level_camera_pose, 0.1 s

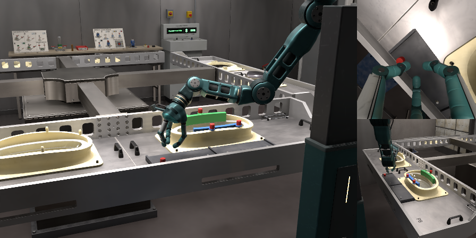R -36 539 1463, -20 98 -4, 72 18 67, 30, tips 0 -23 153, 20 12 152, -21 12 153. Base. Camera 1523, 0 29 96, 100 0 0
R491635616480598496572518567030t500500500i500500500m500500500 B500500500

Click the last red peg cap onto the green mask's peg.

R486637606487599496574512566030
